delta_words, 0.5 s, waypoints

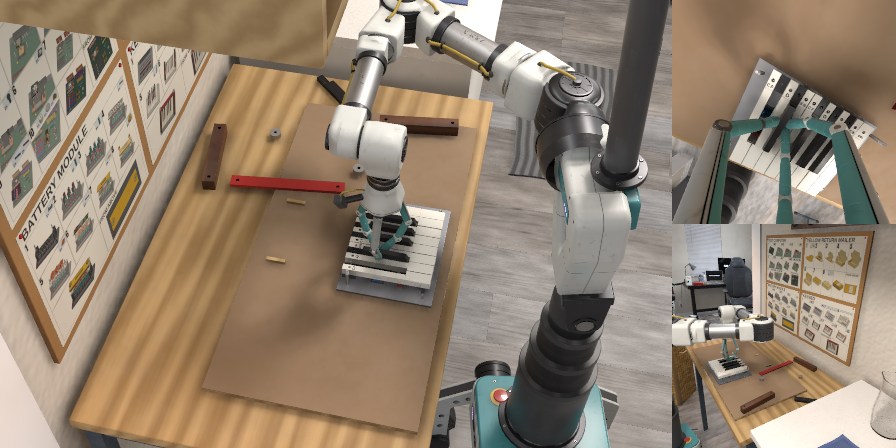R 71 1453 1145, 0 100 0, 24 1 97, 7, tips 0 -14 199, 6 6 197, -5 6 197. Base. Camera 1513, -1 77 64, 100 1 0

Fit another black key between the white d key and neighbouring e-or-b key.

R down 2 open 5t500497500i503502500m497502500 B500500500
